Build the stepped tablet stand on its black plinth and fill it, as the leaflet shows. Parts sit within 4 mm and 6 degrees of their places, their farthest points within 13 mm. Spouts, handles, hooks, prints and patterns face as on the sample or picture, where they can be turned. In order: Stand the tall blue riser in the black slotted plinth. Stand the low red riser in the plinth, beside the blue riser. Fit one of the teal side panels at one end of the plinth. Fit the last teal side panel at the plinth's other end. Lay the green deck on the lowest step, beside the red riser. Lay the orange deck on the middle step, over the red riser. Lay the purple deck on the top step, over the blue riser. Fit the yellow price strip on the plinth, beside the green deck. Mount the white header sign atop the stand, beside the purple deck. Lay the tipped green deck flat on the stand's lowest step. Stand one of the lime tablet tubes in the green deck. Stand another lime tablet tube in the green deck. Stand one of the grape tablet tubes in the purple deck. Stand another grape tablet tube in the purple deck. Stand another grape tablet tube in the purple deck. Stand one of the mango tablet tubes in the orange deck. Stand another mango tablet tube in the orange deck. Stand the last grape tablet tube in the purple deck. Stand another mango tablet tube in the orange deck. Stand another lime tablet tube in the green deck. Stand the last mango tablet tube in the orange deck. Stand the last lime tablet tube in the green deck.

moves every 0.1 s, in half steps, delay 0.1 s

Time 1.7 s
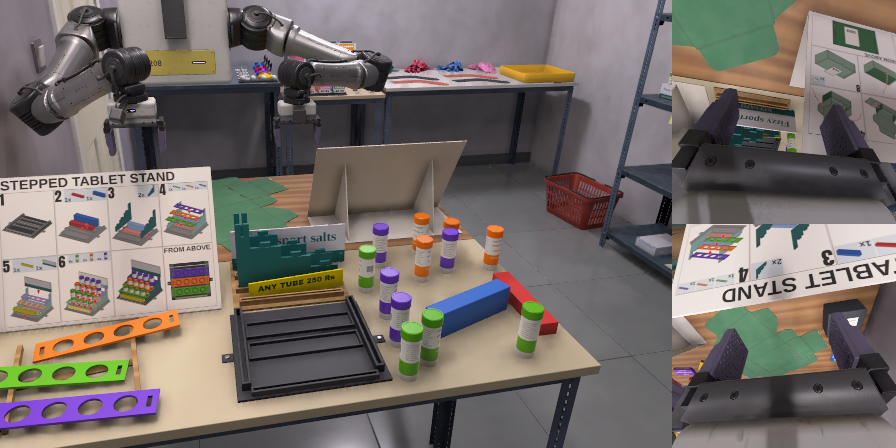C526 R392598543500600500403500477094e324583577 L475613610500600500597500523094e528574672

hold
R500494500 L500494500
R500482500e500482500 L500482500e500482500
R500464500e500464500 L500464500e500464500
R502452499e500452500 L502452499e500454500
R500448500e502452499 L502446499e502452499
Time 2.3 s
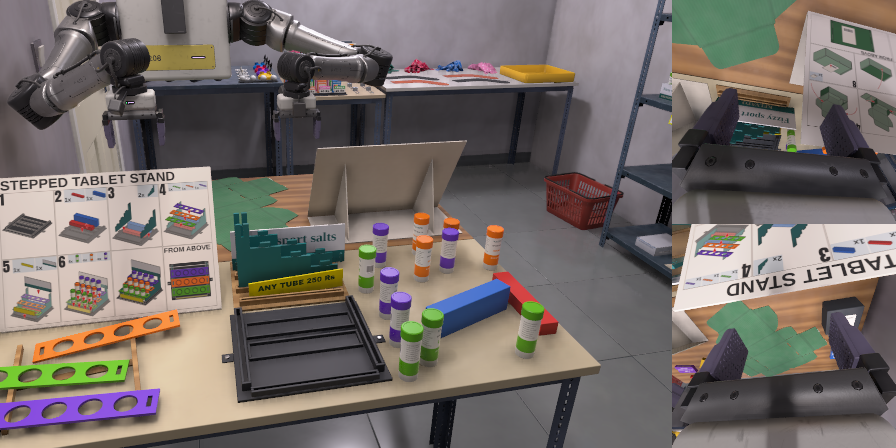C526 R392593543500600500403500477094e324579577 L475607610500600500597500523094e528570672

R500450500e502454499 L500450500e502454499
R500456500e500458500 L500456500e500458500
R500464500e498460501 L500466500e498462501
R500478500e497470502 L500478500e498468501
hold
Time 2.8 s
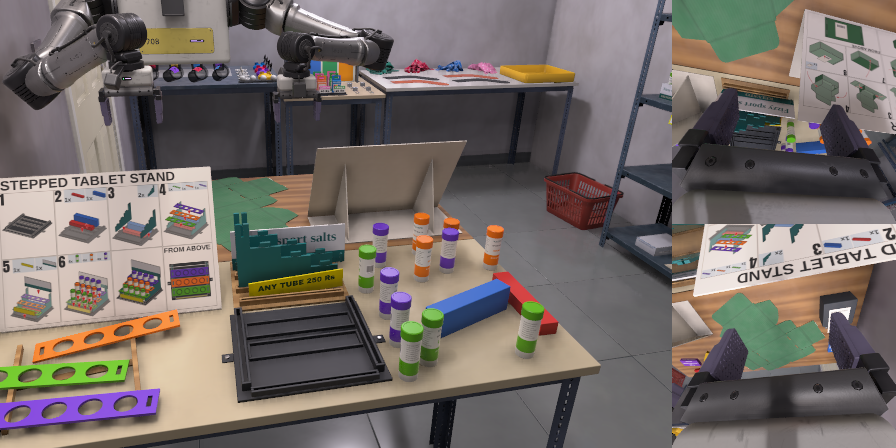C526 R392581543500600500403500477094e325567577 L475596610500600500597500523094e528559672

hold
hold
hold
hold
L500500500 B502500500
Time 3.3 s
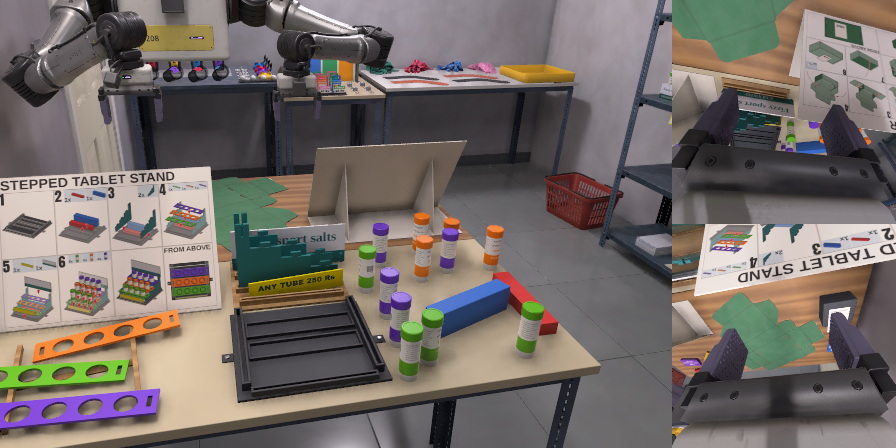C526 R392581543500600500403500477094e324566577 L475595610500600500597500523094e528557672

B506500501
B513500502
B521500502
B529499503
B536499504
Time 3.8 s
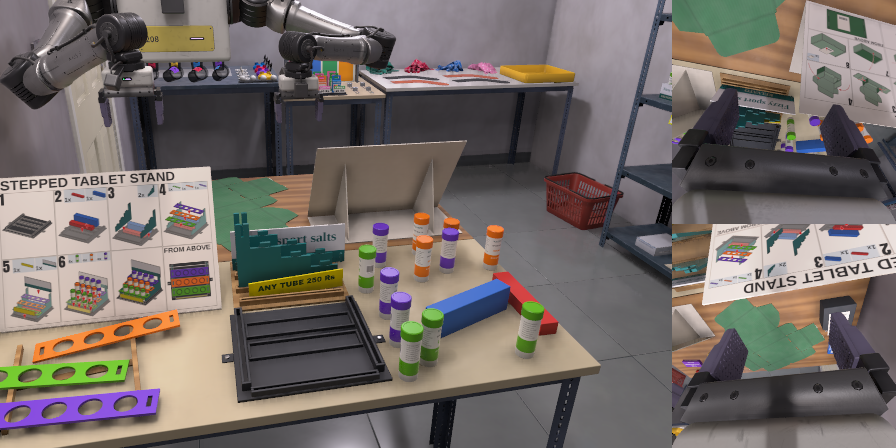C526 R394581537500600500403500477094e326566572 L477595604500600500597500523094e529557668

B542500504
B547499505
B553498506
B558499506
B563499506
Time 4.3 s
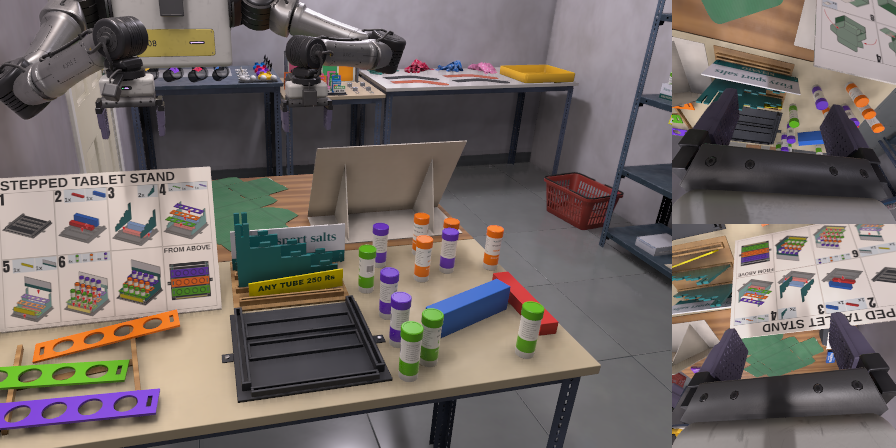C526 R402581513500600500403500475094e333566549 L483596582500600500597500525094e534557648

B566497507
B569497507
B571497507
B573496508
B574496508
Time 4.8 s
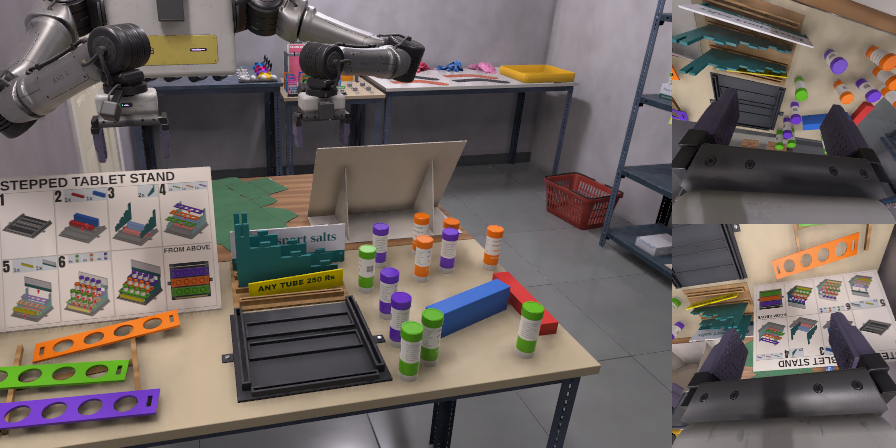C526 R414581478500600500404500472094e343566513 L494595549500600500596500527094e542557617

B574496508
B573495508
B572494508
B570494507
B567494507
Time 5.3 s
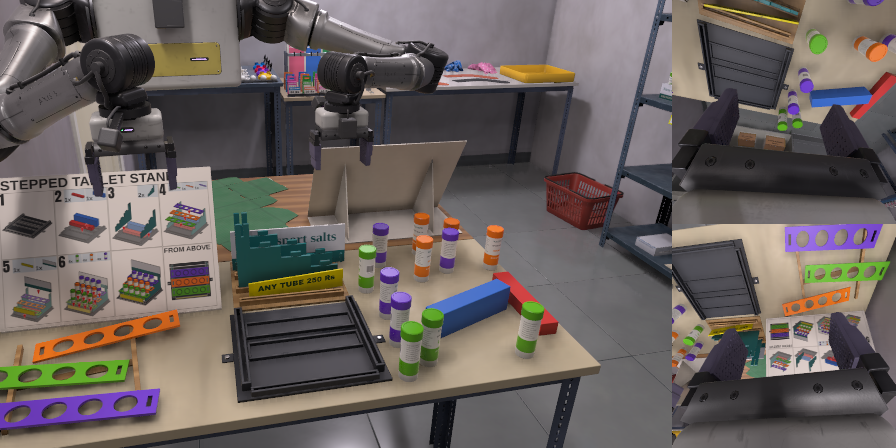C526 R426581441500600500405500470094e355566473 L504595514500600500595500530094e551557583

B563494507
B559495506
B554495506
B549494505
B543495505
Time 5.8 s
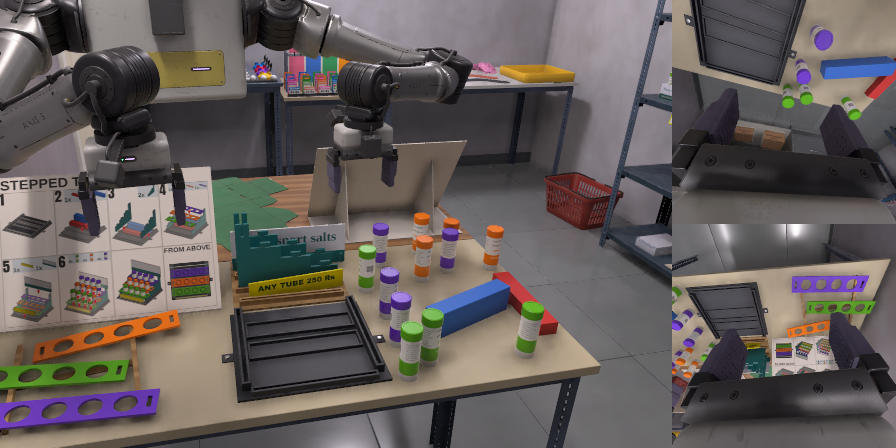C526 R437581410500600500406500467094e365566440 L513595485500600500595500533094e558557555

B537496504
B531497503
B524497502
B516498502
B509499501
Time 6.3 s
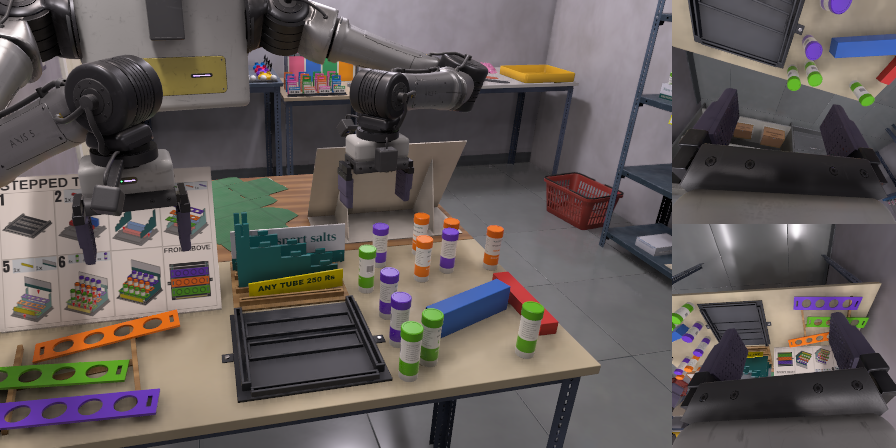C526 R442581393500600500406500466094e371566421 L517595469500600500594500534094e563557538

hold
hold
hold
hold
hold
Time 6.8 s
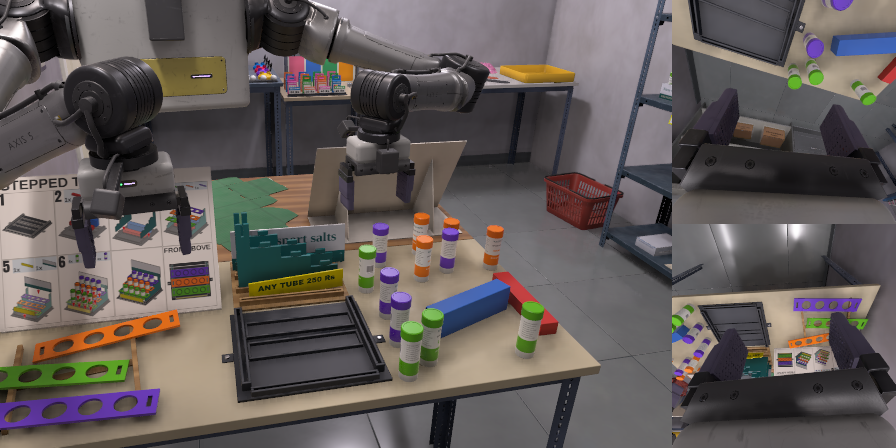C526 R443581393500600500406500466094e372566419 L518595469500600500594500534094e563557536

hold
hold
L511510505500506500466
L523522513500516500500
L544544525500530500500
L561562536500542500500
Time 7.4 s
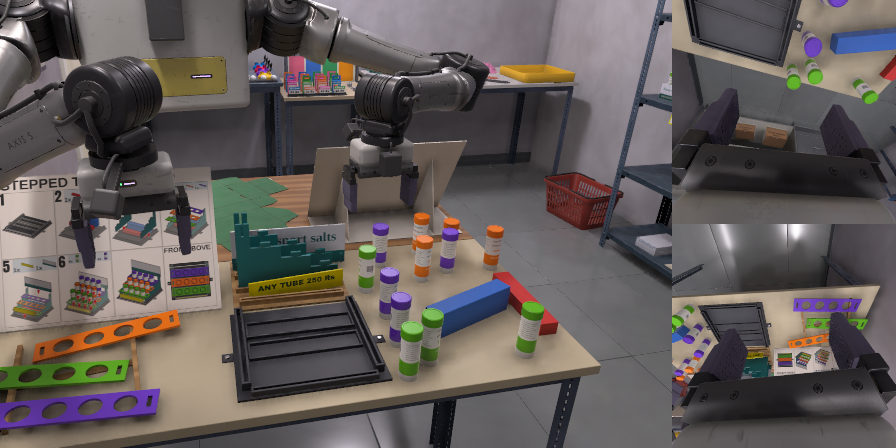C526 R443581392500600500406500466094e372566419 L520598470500600500596500529094e563556539

L576576543500552500500
L582582545500556500500
L585584546500558500500
L583582547500558500500
L583582547499558498500
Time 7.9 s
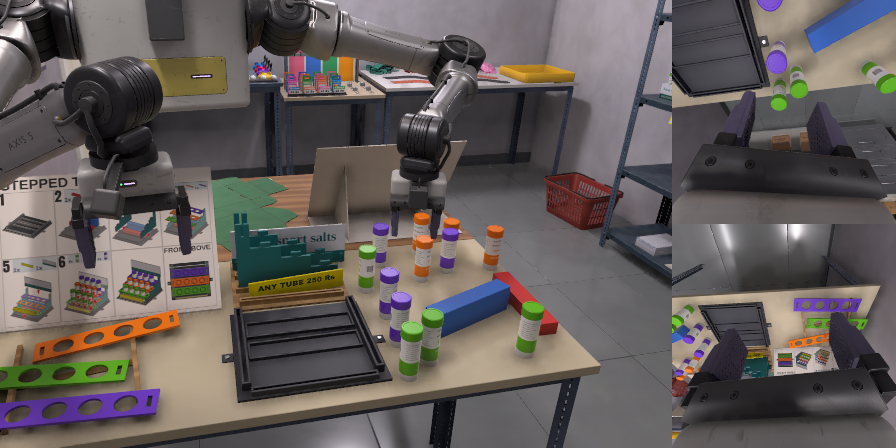C526 R443581392500600500406500466094e372566419 L539617480499600500599501483060e565550555

L585584546499558498500
L585584546500558500500
L582582545500558500500
L578576543499556498500
L569570540499550498500
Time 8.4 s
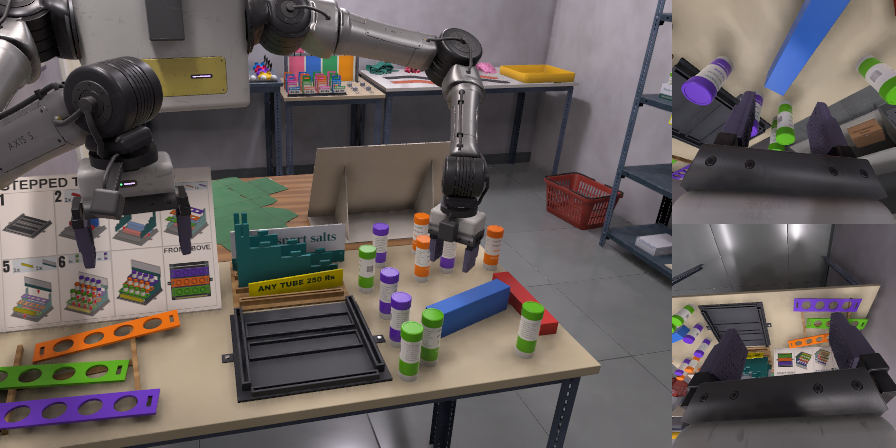C526 R443581392500600500406500466094e372566419 L562640493500600500577501436060e564549561

L551552528500536500500
L531532517500522500500
L515514507500512500500
hold
L500500500
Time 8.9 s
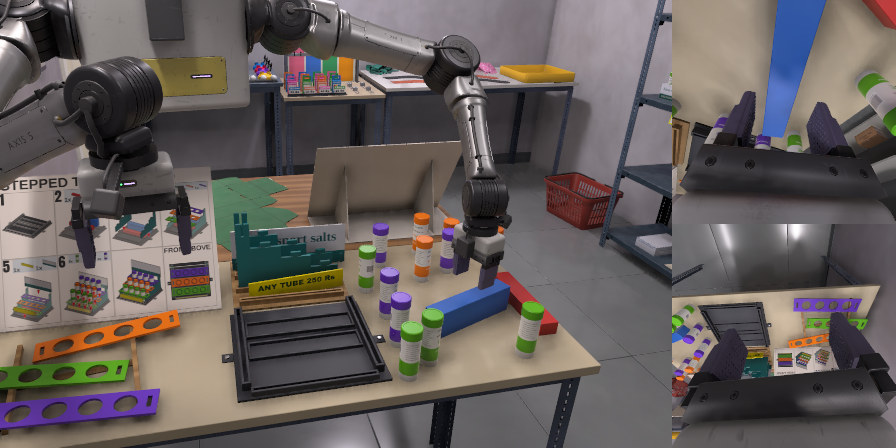C526 R443581392500600500406500466094e372566419 L574652500500600500555500416060e563552561

hold
L500502500499498498492
L497514499
L496532501
L497554499
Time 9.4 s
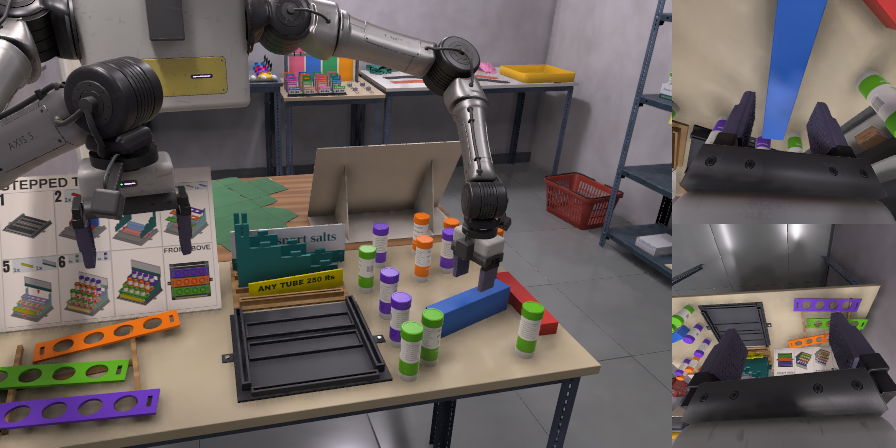C526 R443581392500600500406500466094e372566419 L573654500500600500555500417059e563553561

L498568501502500499500
L498562501
L500544500500500500481
L502522499
Le502498492
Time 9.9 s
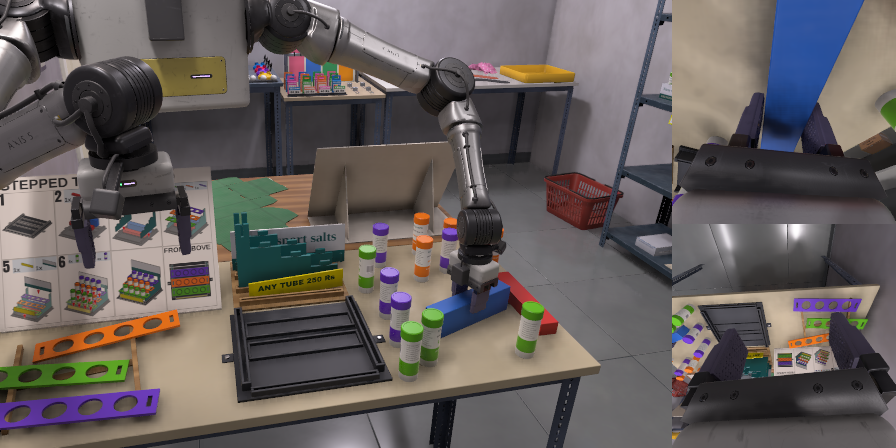C526 R443581392500600500406500466094e372566419 L573668500500600500555500417041e561563556

hold
L500500500
L498486501
L498468501500500500490
L497434499
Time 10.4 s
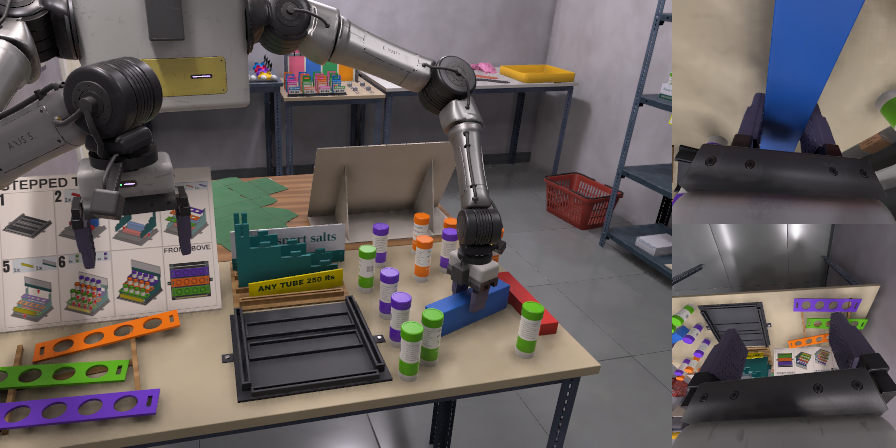C526 R442581392500600500406500466094e372566419 L573666500500600500555500417041e561562556

L493406497500502500500
L489388498
L482388498500502500500
L469406497500504500500
L452432494500506500500
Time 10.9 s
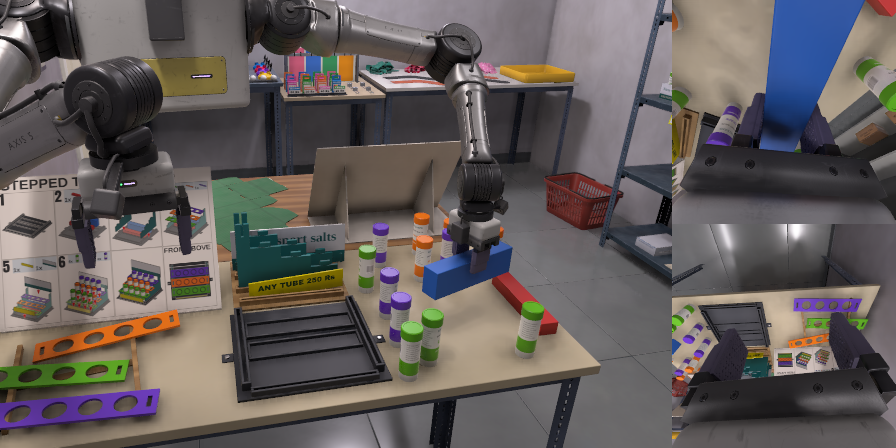C526 R443581392500600500406500466094e372566419 L570641500501600500554499416040e564546564

L423464490501508502500
L397488488501512502500
L379500486500514500500
L374500487500514500500
L374500487501514502500
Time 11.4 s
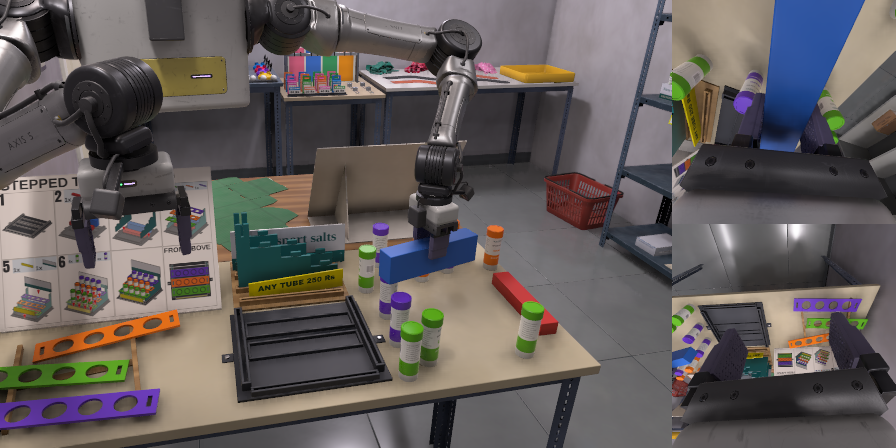C526 R443581392500600500406500466094e372566419 L545634497501600500545500411040e564544564

L374500487501514502500
L373500485500514500500
L373498485500514500500
L374498487498514501500e477576438
L379502486499514503500
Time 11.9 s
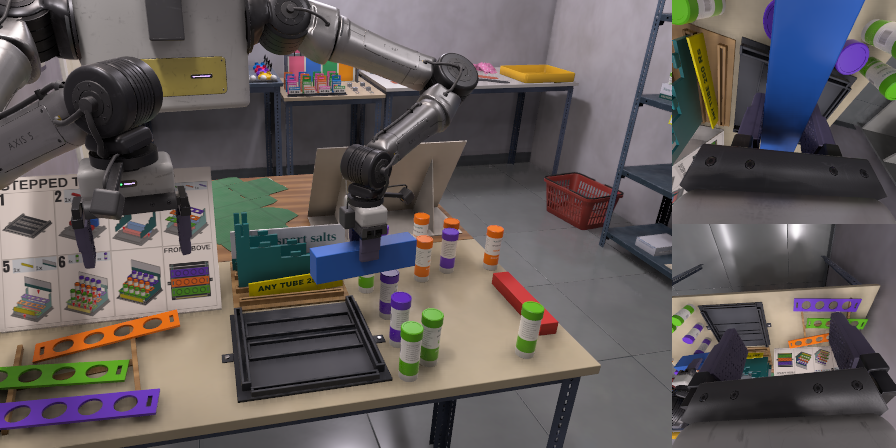C526 R443581392500600500406500466094e372566419 L512634493501600500534500406040e562560554

L394510488501514502500
L414524491500510500500
L438556494500508500500
L456586496
L466600497500504500500
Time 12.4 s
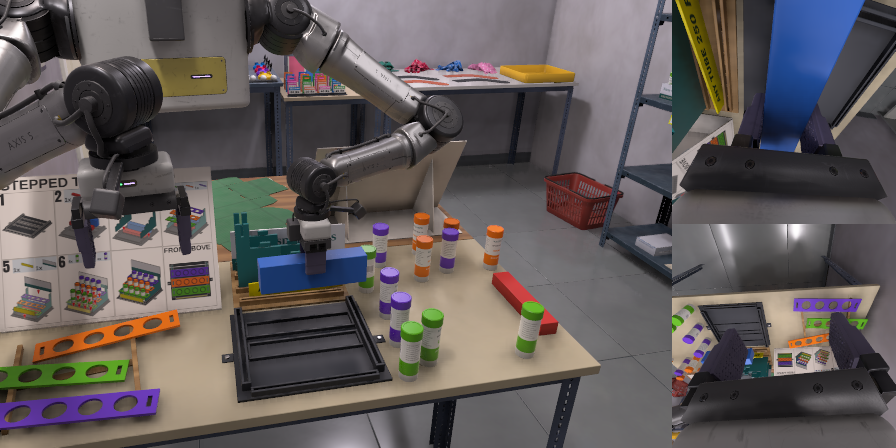C526 R443581392500600500406500466094e372566418 L489642490501600500524500403040e553580540

L471598496500504500500
L479574498
L490544500
L498518501
L500506500
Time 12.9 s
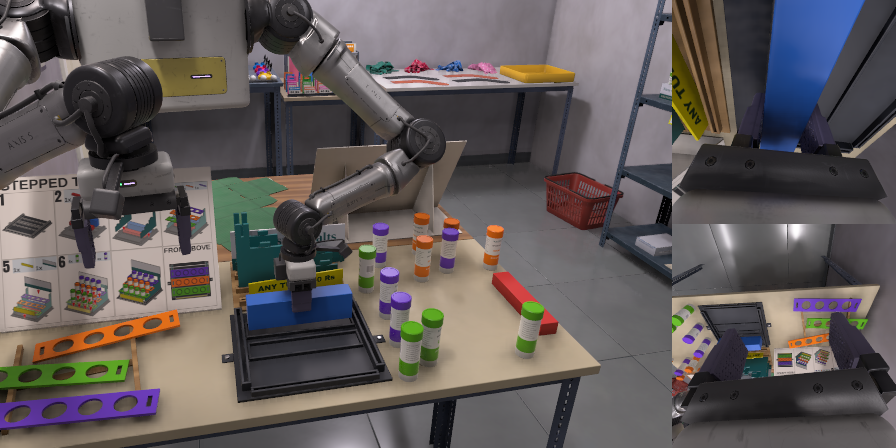C526 R443581392500600500406500466094e372566418 L483662490501600500522500403040e544591538

hold
hold
hold
L503502501498502501500
L503506501
L501508502
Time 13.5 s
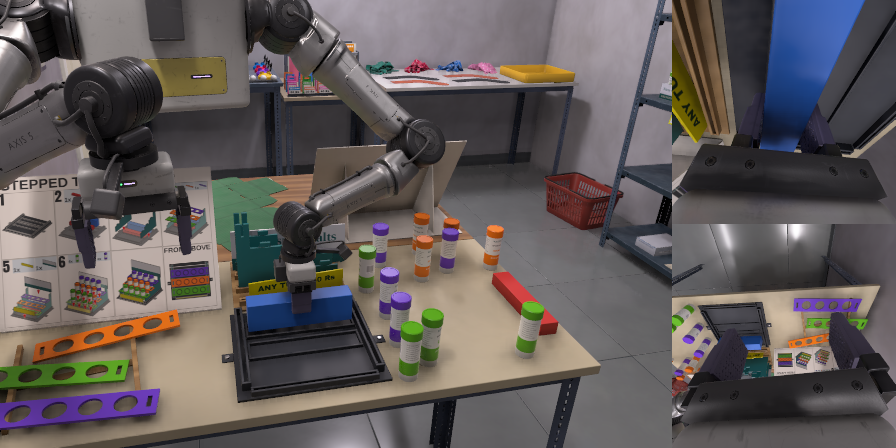C526 R443581392500600500406500466094e372566419 L483662490500600500522500402040e544592538

L500510500
L500510500
L500510500
L500508500
L500508500
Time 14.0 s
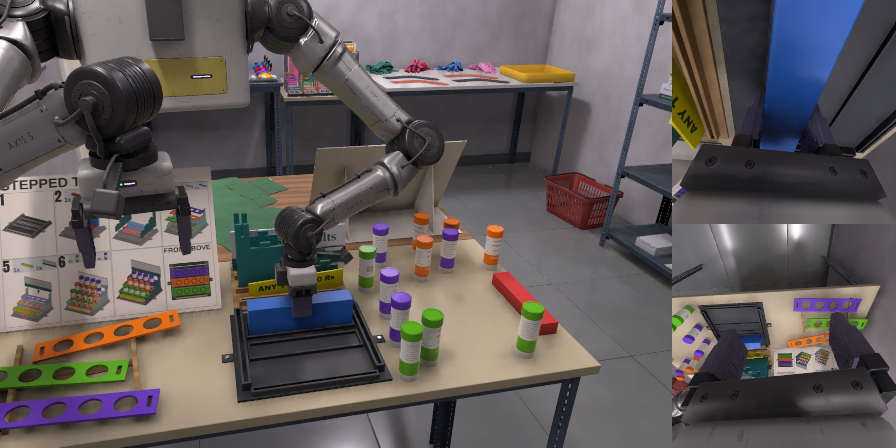C526 R443581392500600500406500466094e372566419 L483665490500600500521500402040e543592539

L500510500
L500510500
L500500500
hold
hold
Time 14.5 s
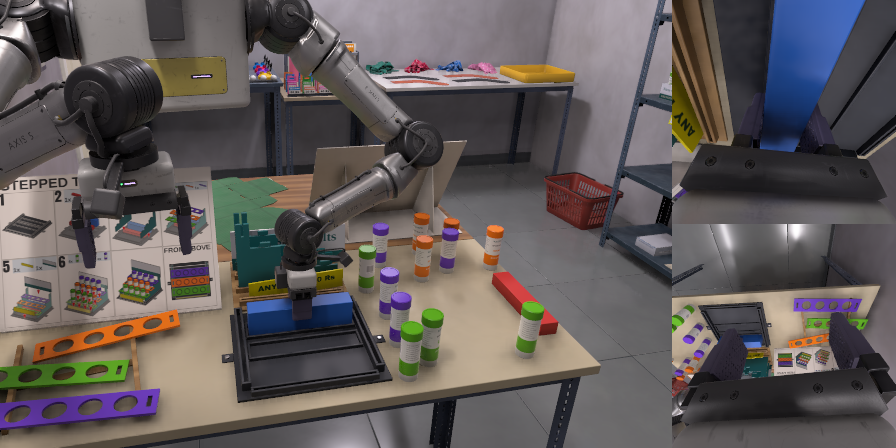C526 R443581392500600500406500466094e372566419 L483666490500600500521500402040e543593539

hold
hold
hold
L500500500500500500510
L500500500500500500508
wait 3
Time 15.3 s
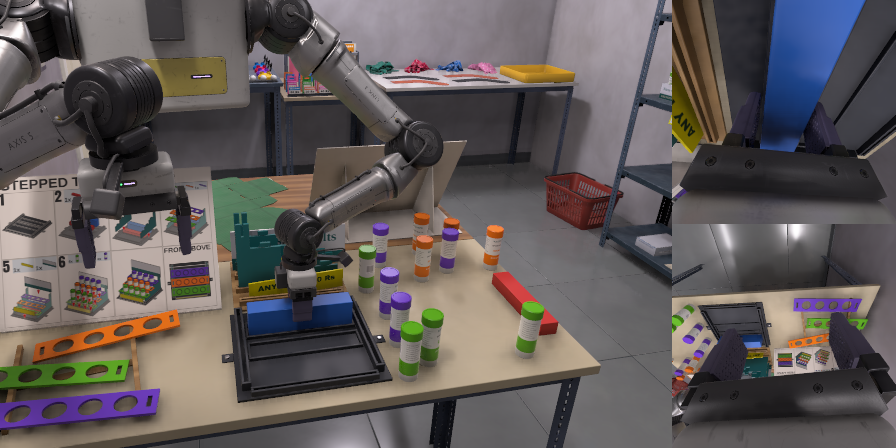C526 R443581392500600500406500466094e372566418 L483666490500600500521500402050e543593539

L500488500
L500472500500500500512
L510454500500496500500
L525440505500492500500
L556442510500480500500
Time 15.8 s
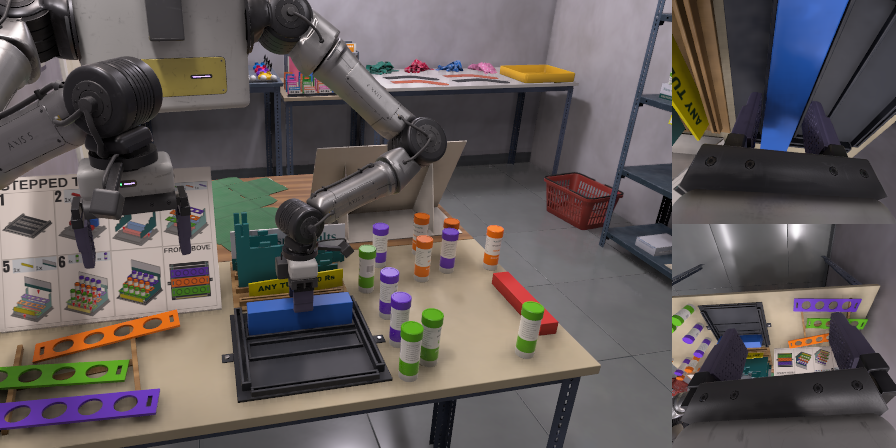C526 R442581392500600500406500466094e372566418 L484659490500600500523500403048e545591539

L589456516502468499500
L614466521502460499500
L622468523500456500500
L625472523500454500500
L625476523500454500500
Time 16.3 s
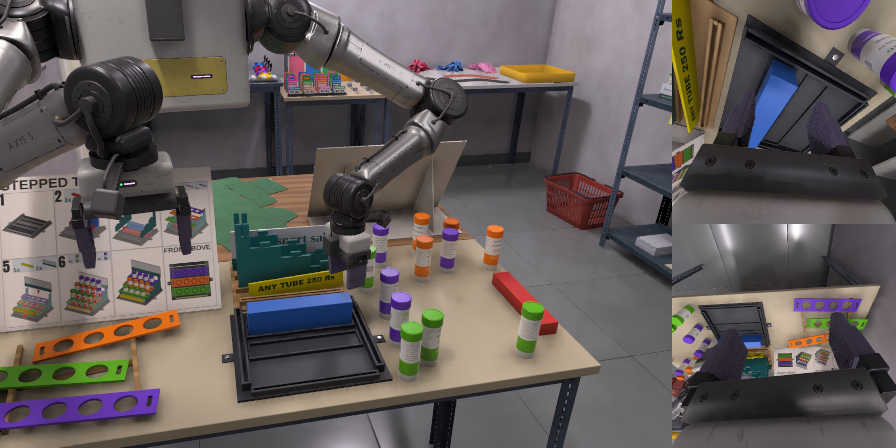C526 R443581392500600500406500466094e372566419 L510648495500600500553500415060e557573552

L627484522500454500500
L628494524500454500500
L628500524500454500500
L628504524499454498500
L627510522499454498500
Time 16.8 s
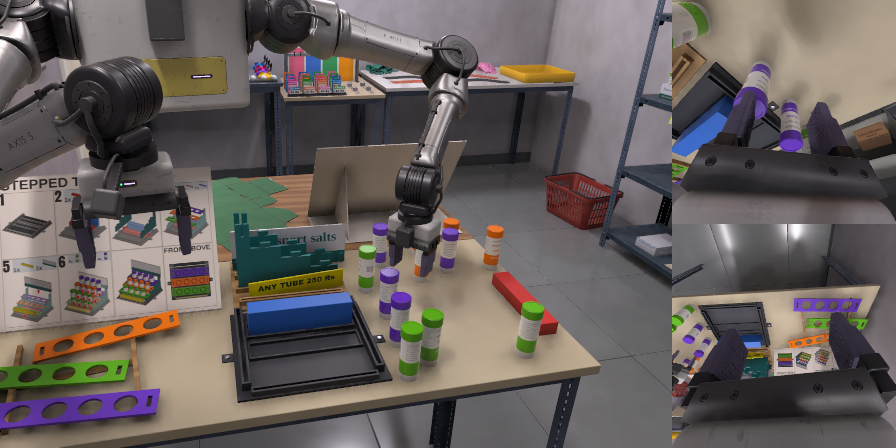C526 R443581392500600500406500466094e372566419 L544646501500600500584500445060e563552564

L625522523500456500500
L625528523500456500500
L625530523500456500500
L625528523500454500500
L622530523499454498500
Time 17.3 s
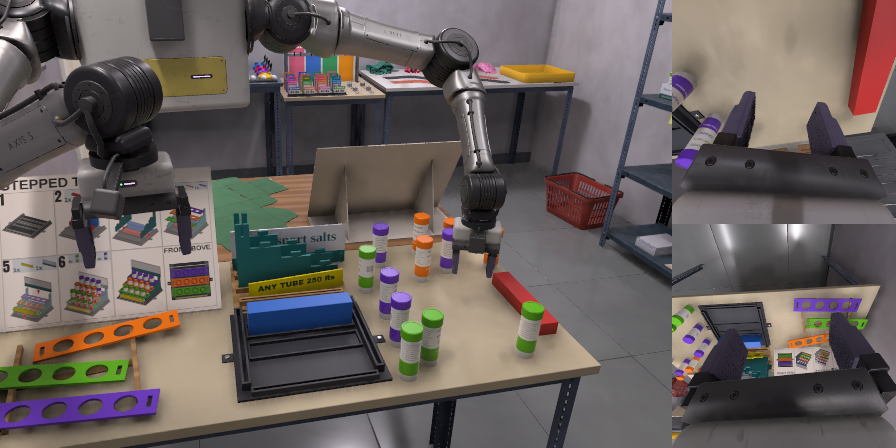C526 R443581392500600500406500466094e372566419 L578652507500600500599500483060e563549566

L618528521501458497500
L610526519502460499500
L586520516500468500500e495538465
L556516510500480500500
L527508504502490499500
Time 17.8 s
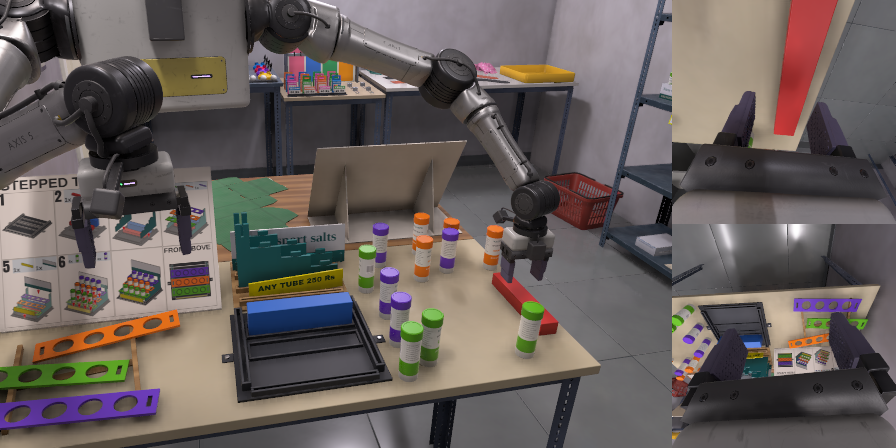C526 R443581392500600500406500466094e372566418 L605658513500600500598500519060e562559559

L508504502
hold
hold
L499514498500500500492
L498532501
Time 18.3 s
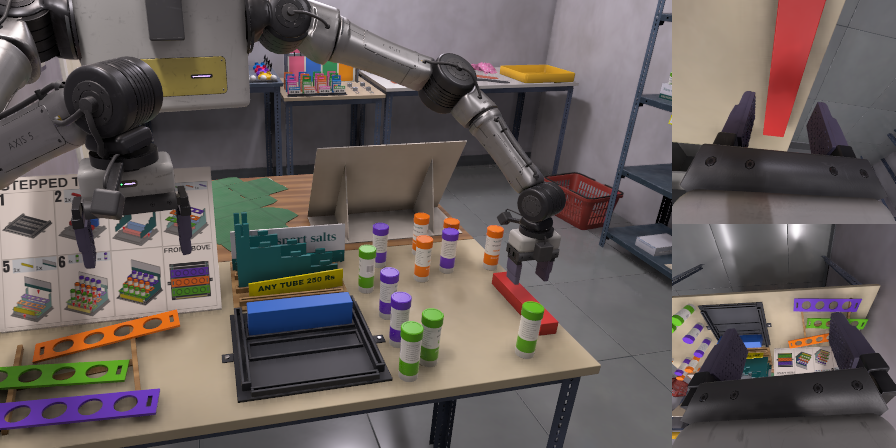C526 R443581392500600500406500466094e372566419 L608659513500600501598500522060e561561557

L497554499
L498566501497502499500
L497558499
L498542501502500499481
L503520501
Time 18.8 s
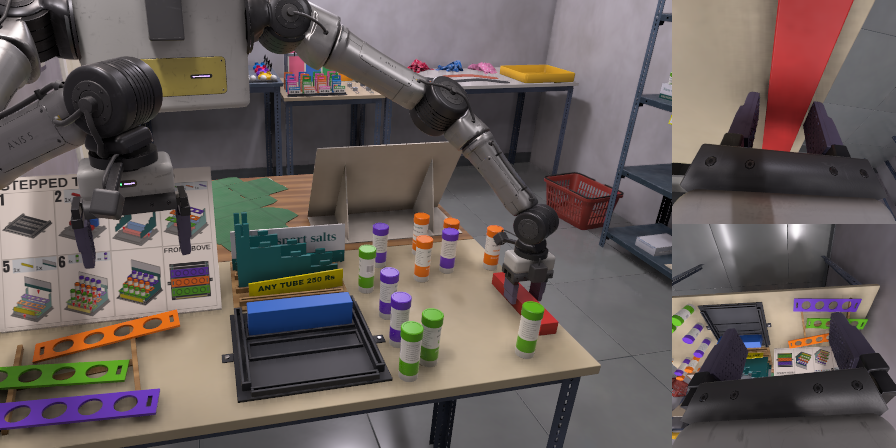C526 R442581392500600500406500466094e372566419 L607672513500600499598500521048e557572550

L502506499500500500500
hold
L500498500
L500486500500500500492
L500466500
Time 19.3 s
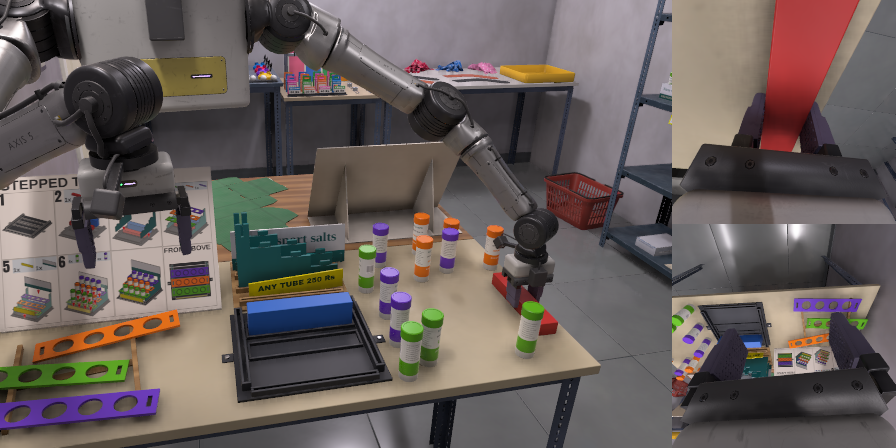C526 R443581392500600500406500466094e372566419 L607674513500600500598500521040e556575548

L493432497500504500500
L482402495500508500500
L473384492500510500500
L466384489498512501500
L455404485498516501500
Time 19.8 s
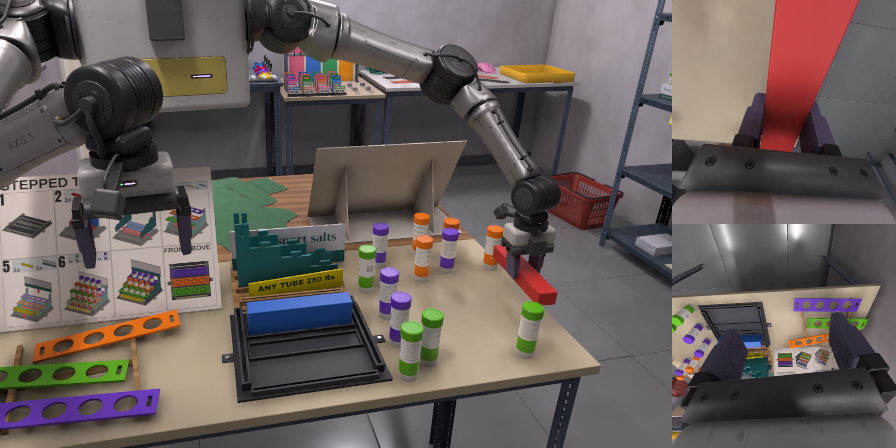C526 R443581392500600500406500466094e372566419 L603652512501600500599499516040e562557560

L443432481501520502500
L417466475501530502500
L394488466501540502500
L379500462500544500500
L377500458500546500500
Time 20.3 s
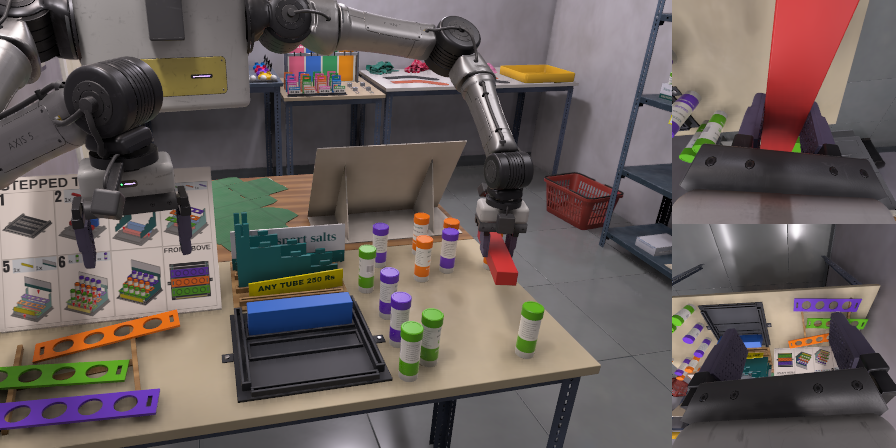C526 R443581392500600500406500466094e372566419 L582639505501600500599499489040e564543567

L375500460501546502500
L375500460499546503500
L374502458498546501500e499536474
L375502460500546500500
L377500458500546500500
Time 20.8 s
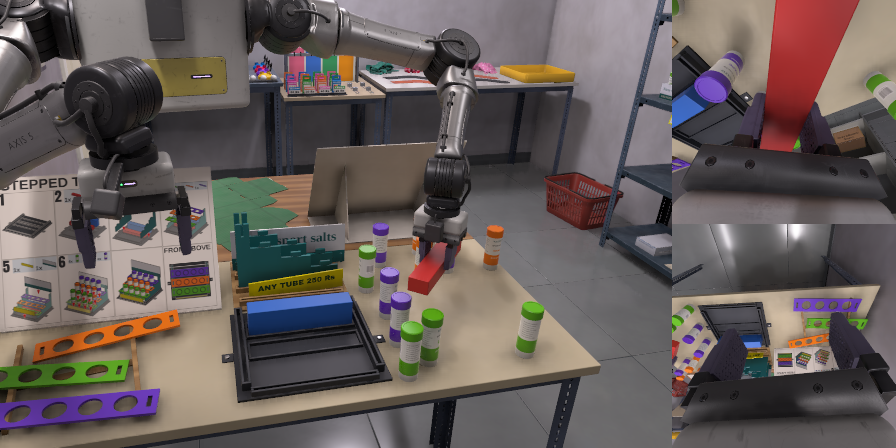C526 R443581392500600500406500466094e372566418 L549640494501600500586499449040e564549563

L377500458501546502500
L375500460501546502500
L375502460500546500500
L377500458500546500500
L378502460500544500500
